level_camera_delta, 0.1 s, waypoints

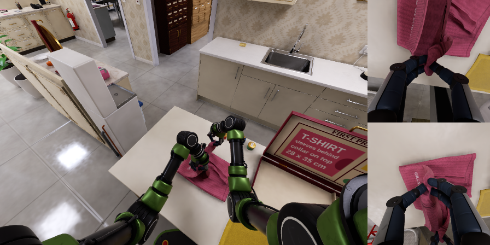R 190 749 493, 0 100 0, 75 0 -66, 1, tips 0 -12 144, 12 6 145, -12 7 146. L 77 748 327, 0 100 0, 89 0 -45, 0, tips 0 8 144, 12 -8 147, -12 -10 147. Base. Head -6 49. Camera 937, 0 75 66, 100 0 0

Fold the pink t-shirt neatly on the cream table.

R516519491500502500499t500527485i500480490m500478488 L515519491500500500499t500474484i500523487m500523488 B500500500
